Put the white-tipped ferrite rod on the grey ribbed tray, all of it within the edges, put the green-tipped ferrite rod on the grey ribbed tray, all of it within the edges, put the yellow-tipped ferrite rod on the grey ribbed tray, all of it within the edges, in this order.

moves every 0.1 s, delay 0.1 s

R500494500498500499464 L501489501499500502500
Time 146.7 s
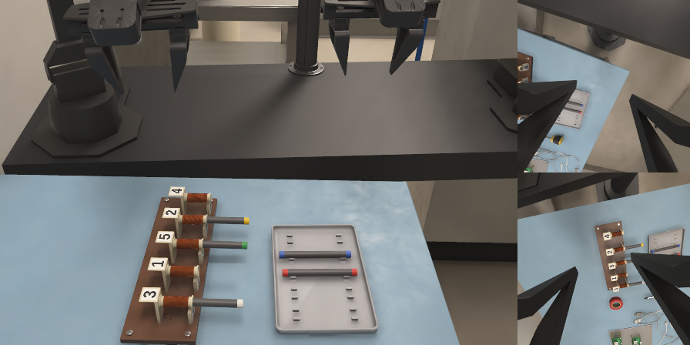C535 R460574402499600501600500507066 L536578427501600501600499507066

R502497496499503498500
R505502489500508497500
R509508482501514495500
R512513475501519494500 L500489500498500503500
R513516473502523493500
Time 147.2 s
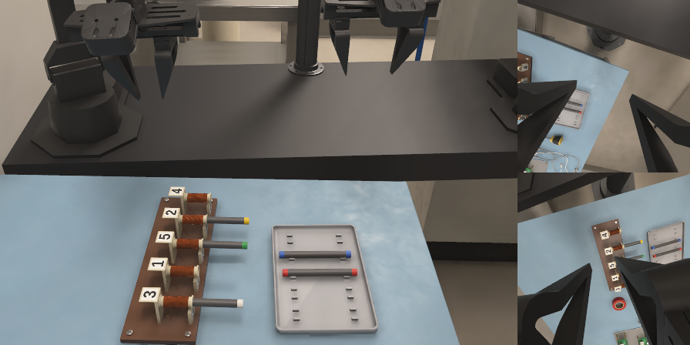C535 R462577399502600503600498495030 L536578427502600501600498507066

R513518471503525493500
R514519471503525493500
R513519470503525493500
R513519470503525492500
R513519469503526492500
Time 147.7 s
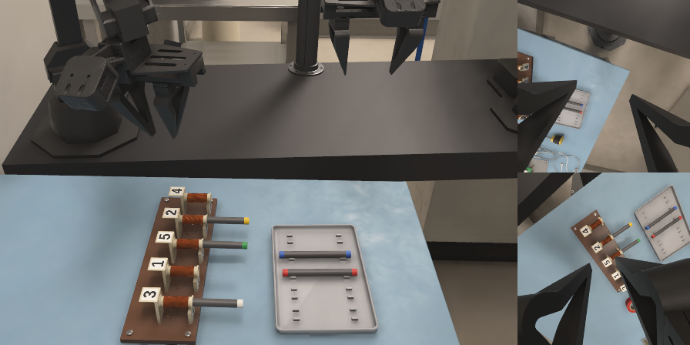C535 R466585390510599506593493465030 L536578426501600501600499507066

R513518469502526492500
R513518469502526493500
R513518469502525493500
R514518469503525492500
R514518469503525492500
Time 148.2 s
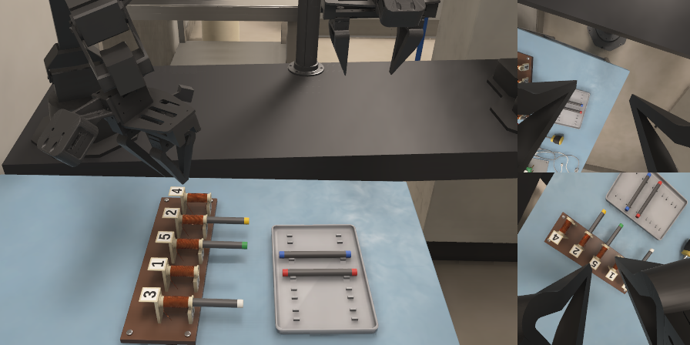C535 R471594380520598506575489435030 L536578426501600501600499507066

R514517469503526492500
R514517469502526492500
R514516469502526492500
R514516470502525493500
R514517471503525493500
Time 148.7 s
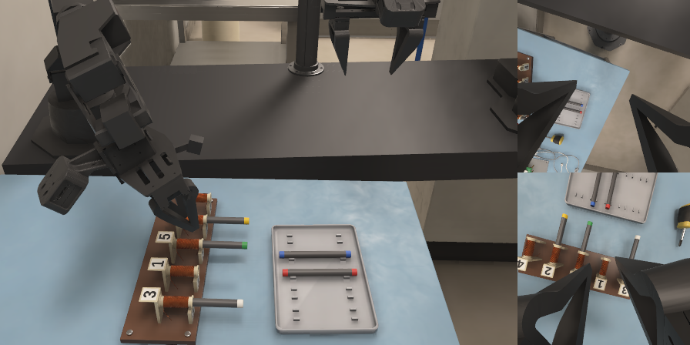C535 R476603369530595503547488412030 L536578426501600501600499507066

R513518473504525494500
R512519474505525495500
R510518478505523496500
R509516482504520497500
R508511487503516498500
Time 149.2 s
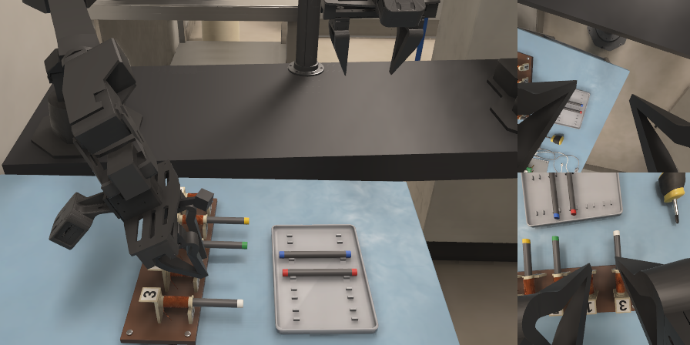C535 R480614361535594500512496401030 L536578426501600501600499507066

R507506490501511498500
R506501492500507498500
R506498494499504498500
R505496495499503498500
hold
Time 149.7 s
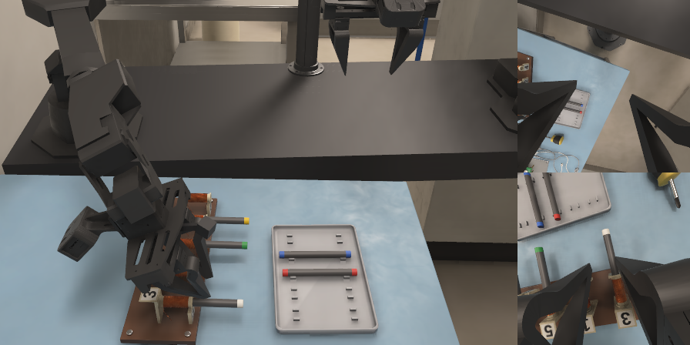C535 R481618359535593500502499400030 L536578426501600501600499507066

hold
R504492496
hold
R504494495
R505498493
R506501491
R507503489498501499500
